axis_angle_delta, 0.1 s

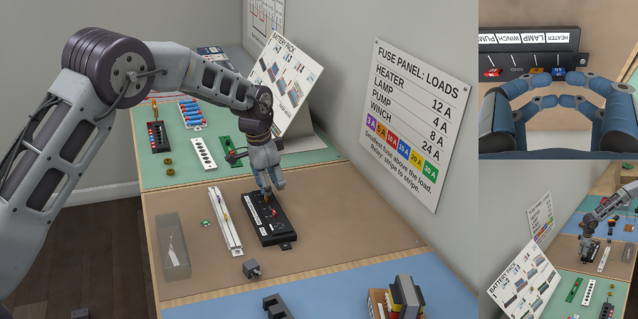R 914 -343 44, 11 -19 -98, 87 50 0, 16, tips 18 -15 129, 18 17 130, -18 7 131, -18 -8 131. Base. Camera 13 -491 681, 83 21 -52, 24 -97 -1

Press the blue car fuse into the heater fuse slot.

position: 0.0 0.1 0.0; rotation: 0.86 0.51 0.00 8.8; gripper: 2.1; thumb: 0.0 -0.1 0.1; index: 0.0 0.1 0.0; middle: 0.0 0.6 0.0; ring: 0.0 -0.6 0.0
base: 0.0 0.0 0.0
